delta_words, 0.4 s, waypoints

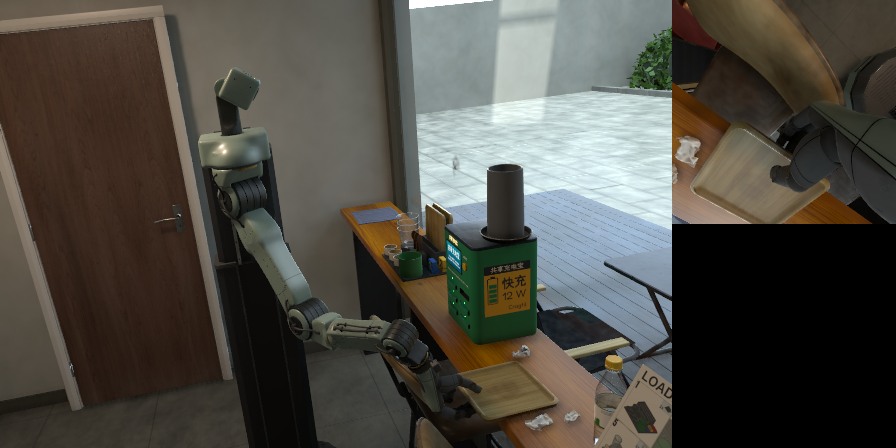R 250 875 1184, 91 37 20, -36 93 -8, 32, tips 19 31 148, 31 82 150, 8 82 150, -13 48 80. Base. Camera 881, -3 31 95, 99 11 0

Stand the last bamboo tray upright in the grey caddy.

R right 0 close 7t500504500i500496500m500495499r500499500 B501500500
